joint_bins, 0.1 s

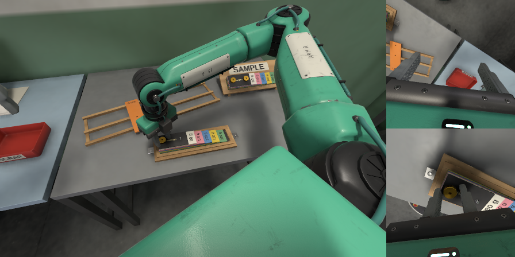R joints 100 42 -105 125 -88 79 69, 449 -145 55, -1 0 -100, 22 -97 0, 34. L joints 117 40 -84 112 -62 104 -104, 462 152 319, 0 0 -100, 0 100 0, 110. Torso joints 547. Base. Camera 118 -43 513, 53 -36 -77, -56 -83 0

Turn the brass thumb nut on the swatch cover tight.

128 128 128 128 128 128 86 78 128 128 128 128 128 128 128 255 128 128 128 128
